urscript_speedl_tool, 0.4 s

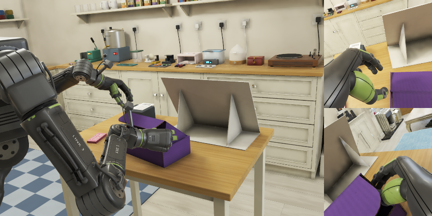R -11 424 1041, 28 42 87, 95 0 -30, 1, tips 16 37 124, 24 53 124, 7 52 125, -10 43 56, -22 42 51. L -173 333 1212, 43 90 -3, -36 14 -92, 38, tips 15 -21 124, 24 -73 125, 6 -73 125, -10 -40 66, -21 -39 59. Base. Camera 1335, -2 29 96, 100 8 0

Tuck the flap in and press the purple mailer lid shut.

speedl(in_tool([0.000, 0.000, 0.000, 0.00, 0.00, 0.00]), a=5) # right
rq_move(255) # right
set_thumb([0.000, 0.000, 0.000]) # right
set_index([0.000, 0.000, 0.000]) # right
set_middle([0.000, 0.000, 0.000]) # right
set_ring([0.000, 0.000, 0.000]) # right
set_little([0.000, 0.000, 0.000]) # right
speedl(in_tool([0.083, 0.064, 0.027, -0.27, -0.45, 0.43]), a=5) # left
rq_move(143) # left
set_thumb([0.000, 0.004, 0.000]) # left
set_index([0.000, -0.005, 0.000]) # left
set_middle([0.000, -0.005, 0.000]) # left
set_ring([0.000, 0.000, 0.000]) # left
set_little([0.000, 0.000, 0.000]) # left
set_base([0.000, 0.000, 0.000])
